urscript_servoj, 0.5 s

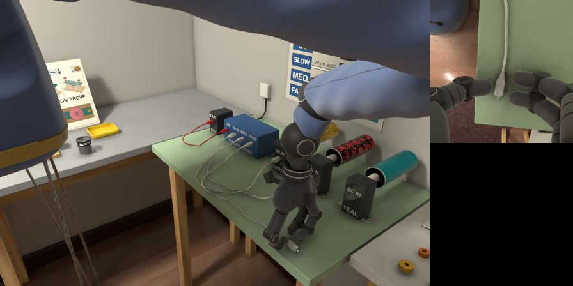R joints 73 55 -106 116 -66 -22 147, 560 -314 17, -1 0 -100, 100 1 -1, 23, tips 0 -23 159, 15 23 160, -15 22 160. Torso joints 859. Base. Camera 54 -701 586, 54 71 -45, 79 -61 -2
servoj([1.2655, 0.9538, -1.8552, 2.0160, -1.1539, -0.3834, 2.5713])
rq_move(216)
set_thumb([0.000, -0.023, 0.159])
set_index([0.015, 0.023, 0.160])
set_middle([-0.015, 0.022, 0.160])
set_torso([0.859])
set_base([0.000, 0.000, 0.0000])

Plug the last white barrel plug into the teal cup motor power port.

servoj([1.2510, 0.9415, -1.8773, 1.9883, -1.1174, -0.3915, 2.5582])
rq_move(218)
set_thumb([0.000, -0.021, 0.159])
set_index([0.015, 0.020, 0.160])
set_middle([-0.015, 0.020, 0.160])
set_base([0.000, 0.000, -0.0001])
